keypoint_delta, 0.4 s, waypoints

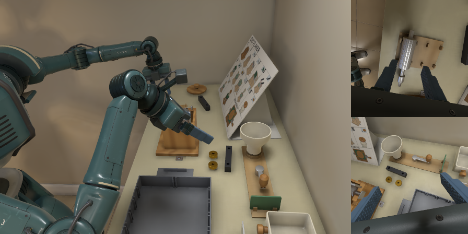R 20 380 573, 65 70 29, 40 1 -92, 110. L -96 524 1066, 14 99 -1, 98 -14 -11, 45. Base. Camera 618, -4 52 85, 100 8 0

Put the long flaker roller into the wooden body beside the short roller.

R500500500 L506571498502499498502499499 B500500500
